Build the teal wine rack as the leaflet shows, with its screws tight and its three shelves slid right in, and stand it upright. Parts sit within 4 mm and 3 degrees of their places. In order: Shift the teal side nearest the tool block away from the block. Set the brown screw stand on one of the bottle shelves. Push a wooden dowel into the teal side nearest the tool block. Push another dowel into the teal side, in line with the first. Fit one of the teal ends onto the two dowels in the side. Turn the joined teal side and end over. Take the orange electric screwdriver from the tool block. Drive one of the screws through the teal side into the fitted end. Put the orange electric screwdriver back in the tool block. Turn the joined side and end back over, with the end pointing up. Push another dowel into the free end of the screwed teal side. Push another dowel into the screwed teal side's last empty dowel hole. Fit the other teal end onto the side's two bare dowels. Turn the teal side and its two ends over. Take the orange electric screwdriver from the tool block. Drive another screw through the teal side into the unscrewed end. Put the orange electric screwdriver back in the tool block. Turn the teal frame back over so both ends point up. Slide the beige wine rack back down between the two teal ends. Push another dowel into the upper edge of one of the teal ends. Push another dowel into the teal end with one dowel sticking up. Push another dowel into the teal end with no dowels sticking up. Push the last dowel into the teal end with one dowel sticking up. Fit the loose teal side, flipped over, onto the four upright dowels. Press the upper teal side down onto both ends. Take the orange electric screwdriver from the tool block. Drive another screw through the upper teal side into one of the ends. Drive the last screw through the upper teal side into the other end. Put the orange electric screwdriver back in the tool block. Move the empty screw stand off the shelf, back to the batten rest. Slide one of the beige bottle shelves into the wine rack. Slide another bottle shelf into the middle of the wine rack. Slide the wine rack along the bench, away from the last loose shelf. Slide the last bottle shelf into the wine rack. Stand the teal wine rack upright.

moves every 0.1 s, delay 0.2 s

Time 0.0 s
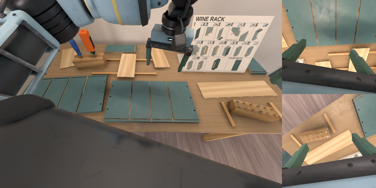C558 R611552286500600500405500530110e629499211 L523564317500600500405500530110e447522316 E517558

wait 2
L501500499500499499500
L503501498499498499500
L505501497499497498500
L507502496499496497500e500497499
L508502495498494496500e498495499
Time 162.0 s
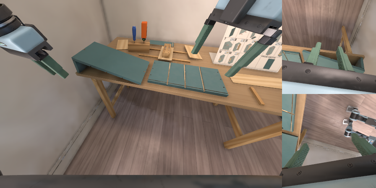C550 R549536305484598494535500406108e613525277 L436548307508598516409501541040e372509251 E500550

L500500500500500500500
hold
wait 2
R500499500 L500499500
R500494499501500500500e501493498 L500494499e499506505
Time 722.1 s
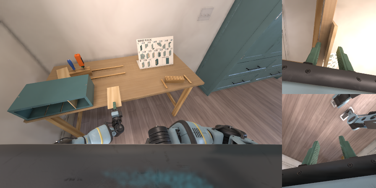C550 R517639269500600500457500410050e591605274 L448662356474500597500400500027e416615262 E500550

hold
hold
hold
hold
L500495497
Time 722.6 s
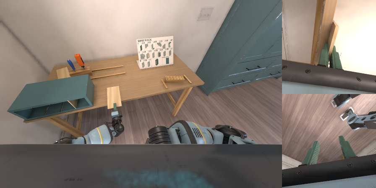C550 R517639269500600500457500410050e591605274 L448662356474500597500400500005e416615262 E500550

L500489493
L500485481e480497492
L500484469e476498486
L500487457e476500479
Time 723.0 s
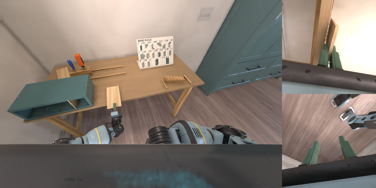C550 R517639269500600500457500410050e591605274 L448658352474501597500400501005e411614260 E500550

L501489451e479501476
L501491448e481501475
L501492448e483501475
L500493448e485501475
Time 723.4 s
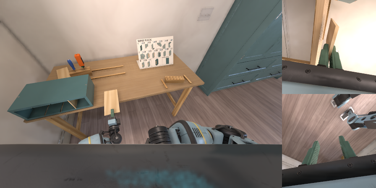C550 R517639269500600500457500410050e591605274 L448653332474501597500400501005e402614251 E500550

L498492450501500502500e486499476
L489493456500500506500e482495479
L478495464498500512500e478490482
L465498473497499519500e473484486
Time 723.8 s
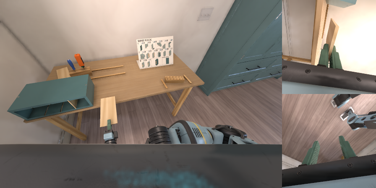C550 R517639269500600500457500410050e591605274 L446650311475500597504400501005e394613241 E500550

L455498480496499524500e470479489
L450500482495499526500e469476489
L449500483495499527500e471476490
L450499483496499527500e474475491
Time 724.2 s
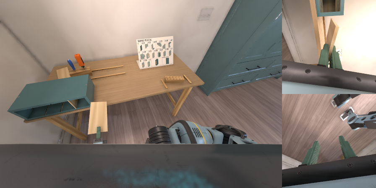C550 R517640269500600500457500410050e591605274 L429650301474499597535407508005e382605235 E500550

L450500483495498526500
L450499483495498526500
L450500482495498526500
L450500483495498527500
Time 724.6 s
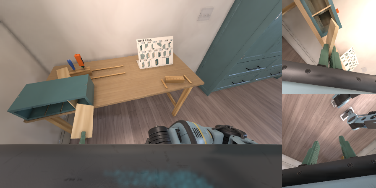C550 R517639269500600500457500410050e591605274 L407649293474496596568429515005e371594230 E500550

L449500483495497526500
L449499483495497526500
L450499483495497526500
L452499484495497526500
